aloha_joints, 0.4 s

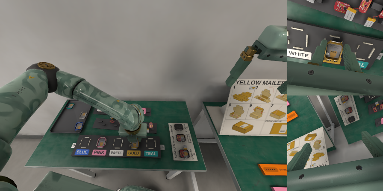R joints 129 48 -95 111 -107 124 -159, 410 -212 399, 0 0 -100, 0 100 0, 110. L joints 88 29 -115 120 89 -82 -48, 340 105 46, 1 0 -100, 19 -98 1, 36. Torso joints 328. Base. Camera 147 17 583, 66 15 -74, 22 -98 0
[1.528, 0.515, -2.010, 2.102, 1.552, -1.431, -0.836, 0.33, 2.247, 0.837, -1.654, 1.932, -1.867, 2.168, -2.779, 1.00, 0.328, 0.000, 0.000, 0.000]

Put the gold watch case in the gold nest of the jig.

[1.504, 0.516, -2.014, 2.061, 1.549, -1.414, -0.880, 0.28, 2.247, 0.837, -1.654, 1.932, -1.867, 2.168, -2.779, 1.00, 0.328, 0.000, 0.000, 0.000]
